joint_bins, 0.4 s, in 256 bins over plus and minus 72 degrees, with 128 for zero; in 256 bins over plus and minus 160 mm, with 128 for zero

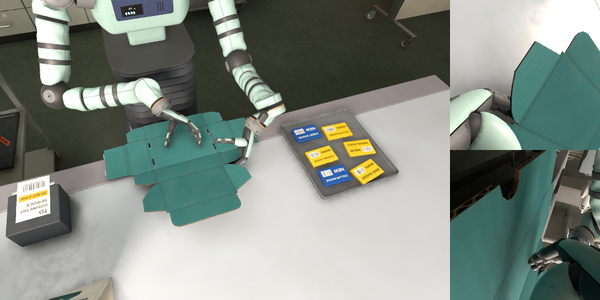R joints 38 27 -58 112 3 -65 9, 495 2 790, 82 -18 -54, 25 97 5, 81, tips 8 -11 103, 13 90 104, 3 90 105. L joints 43 12 5 75 86 -92 104, 614 90 841, 0 -100 -8, -58 -6 81, 81, tips 13 11 103, 18 -90 104, 3 -90 105. Torso joints 195. Base. Camera 1071 -91 1541, -55 23 -81, 34 94 3

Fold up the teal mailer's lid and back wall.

128 128 128 128 128 128 128 255 130 128 128 130 128 128 128 128 128 115 129 129 145 138 142 93 255 128 128 128 128 128 128 128 128 128 128 128 128 128
